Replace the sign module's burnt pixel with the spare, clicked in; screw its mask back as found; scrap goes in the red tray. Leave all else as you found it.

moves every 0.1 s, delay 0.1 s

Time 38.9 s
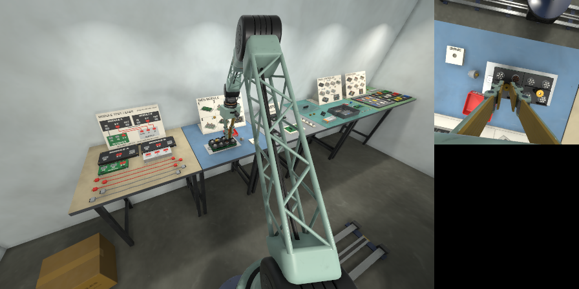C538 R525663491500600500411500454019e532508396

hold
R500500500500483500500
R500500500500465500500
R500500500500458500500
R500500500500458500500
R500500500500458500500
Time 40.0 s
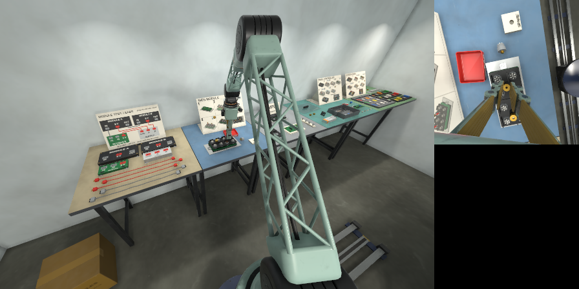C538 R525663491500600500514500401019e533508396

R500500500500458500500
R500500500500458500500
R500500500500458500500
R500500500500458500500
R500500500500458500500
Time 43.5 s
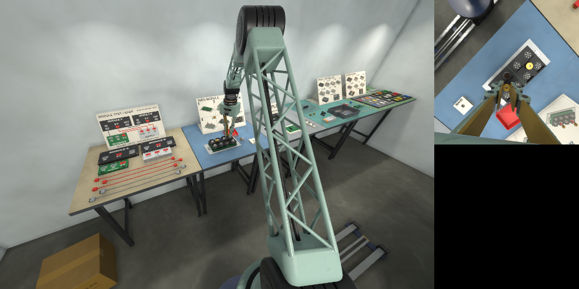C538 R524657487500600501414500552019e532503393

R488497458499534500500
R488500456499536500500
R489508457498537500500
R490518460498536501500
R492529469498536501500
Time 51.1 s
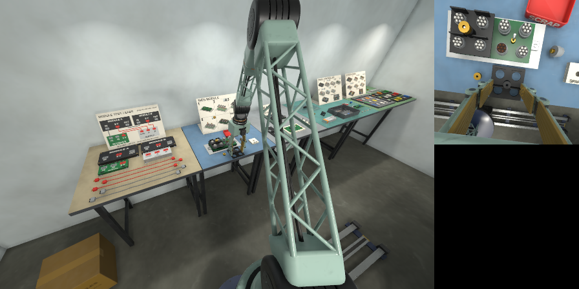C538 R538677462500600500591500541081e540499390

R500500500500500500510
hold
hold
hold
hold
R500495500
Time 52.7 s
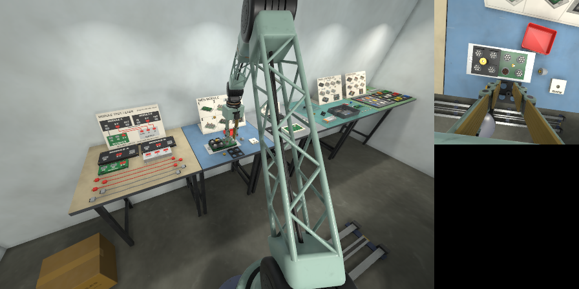C538 R526656476500600500591500541036e534494386

R487523517
R494522507
R498519502
R500513500
R500509500
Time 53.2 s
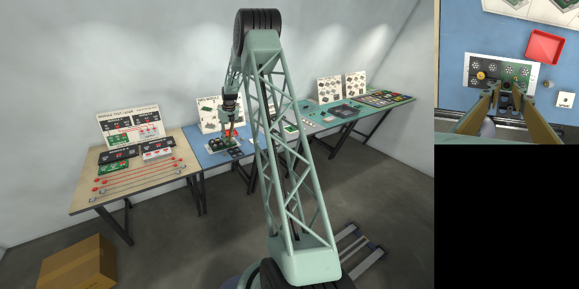C538 R522666483500600499591500541036e530504394

R500507500
R500504500
hold
hold
R500500500500500500465
hold
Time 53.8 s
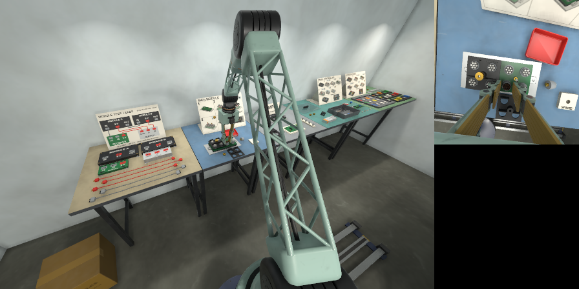C538 R522668482500600500591500541036e530505394

hold
hold
hold
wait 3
R500497500
R500494500
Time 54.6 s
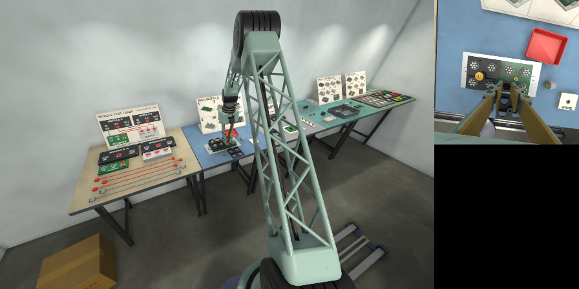C538 R522668482500600500591500541024e530505394

R500488500
R500485501
R500479502
R501472505
R504471516
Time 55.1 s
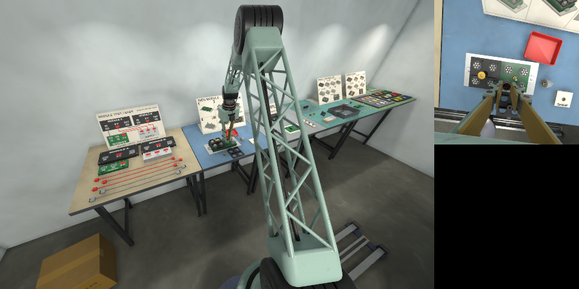C538 R522662483500600500591500541024e531502392

R507478531
R510488545
R512496552
R514501556
R513505555
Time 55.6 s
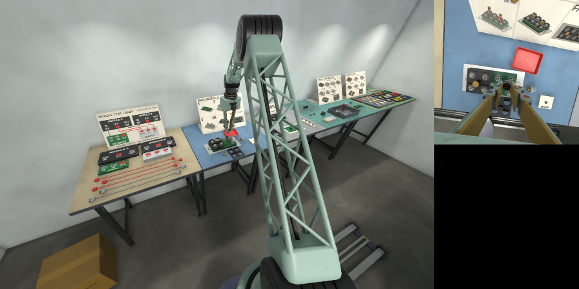C538 R526651499500600498591501541024e533510398

R512512550
R510520543
R507524530
R504524517
R502518507
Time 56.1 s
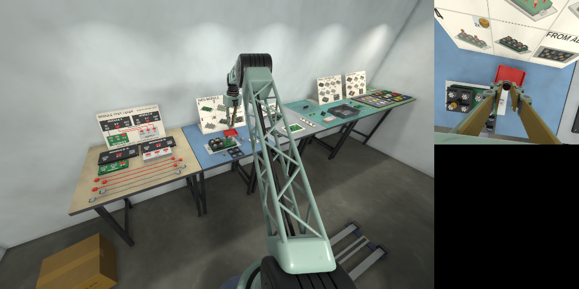C538 R531658522500600497591501541024e536536412

R501512503
R501505501
hold
hold
hold
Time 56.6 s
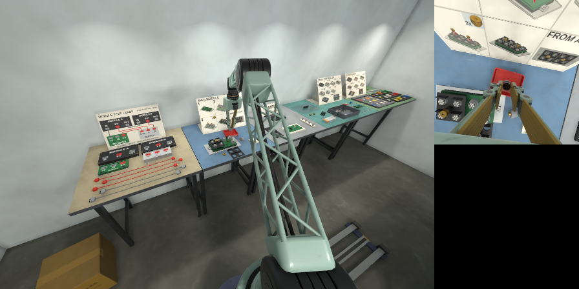C538 R532663524500600500591500541024e537538414

R500505500
R500510500
R500515500
R500515500
R500513500
R500510500
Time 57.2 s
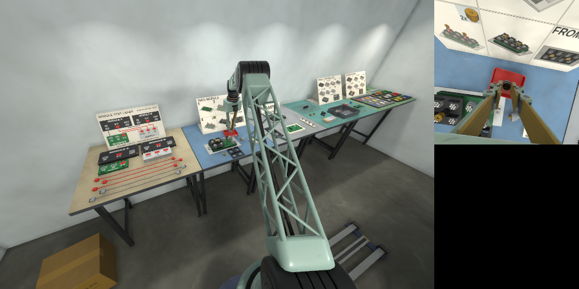C538 R532668524500600500591500541024e537541415

R500506500
R500504500
hold
hold
R500501500500500500522
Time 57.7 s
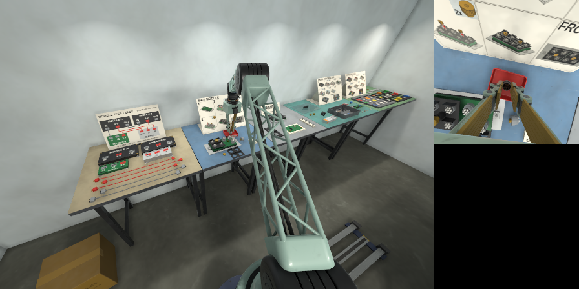C538 R532671524500600500591500541024e537542415

hold
hold
hold
hold
hold
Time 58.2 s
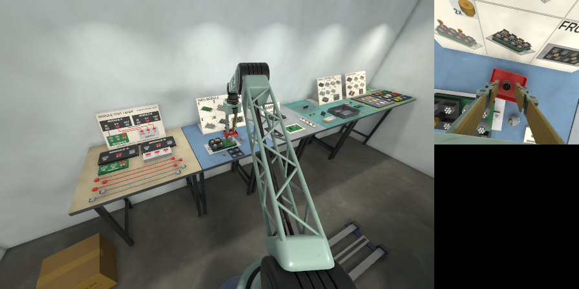C538 R532671524500600500591500541046e537542415

R500497500
R500491500
R500486500499502501500
R501485499498506503500
R504488498497511505500
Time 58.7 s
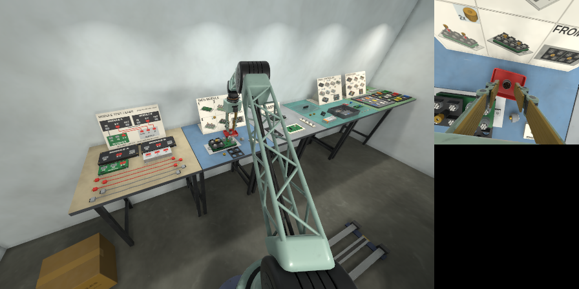C538 R532667524499600499592501539046e537541415

R507489496496514507500
R508490494494515508500
R509492493493516508500
R509494492493516508500
R510495492493516508500
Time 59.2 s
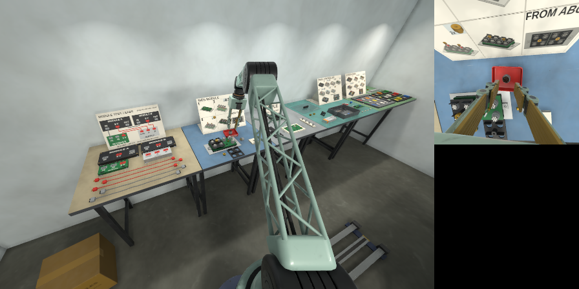C538 R535662522487599493598514513046e544541415

R511496492492515508500
R511498492492515507500
R511499491491515507500
R511497490491515507500
R511499491490515507500
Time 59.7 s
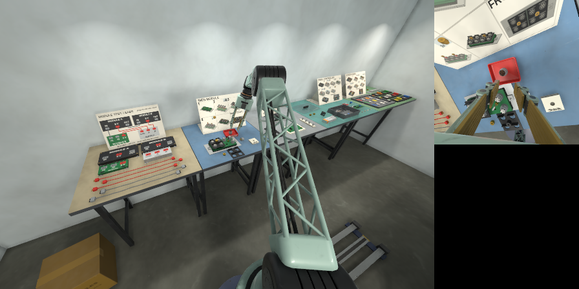C538 R541660517473595486595525483046e554545416

R511501491490515506500
R511501491489514506500
R511501490489514506500
R511502491489514506500
R510503490488514506500
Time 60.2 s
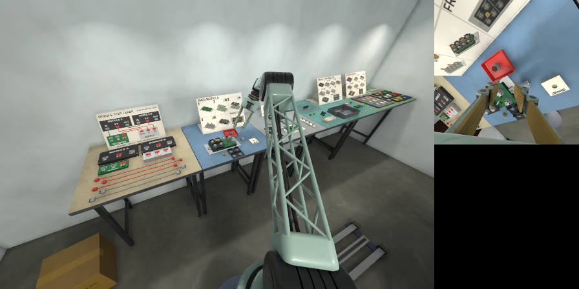C538 R546660512459589480584528454046e564551417

R511503491488513505500
R510504491487513505500
R510505491487513505500
R510506491487512505500
R509506491487512505500
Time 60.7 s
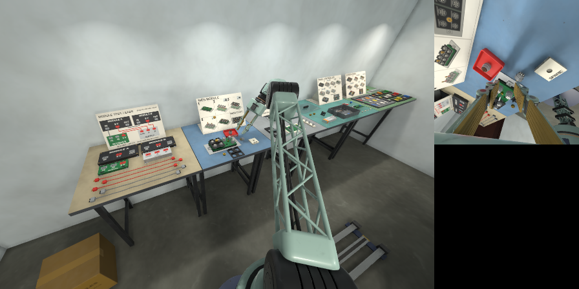C538 R552662508447580473568522430046e573561419

R509507492486512505500
R508508492486511504500
R506509494486510504500
R505510495488508503500
R504510497491506503500
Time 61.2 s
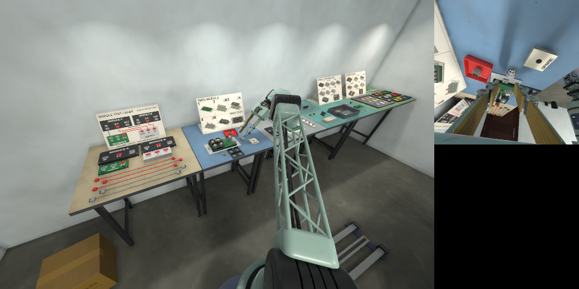C538 R556665504436570468551506414046e582575420

R501506497493504503500
R500505499495503502500
R500504500
hold
hold
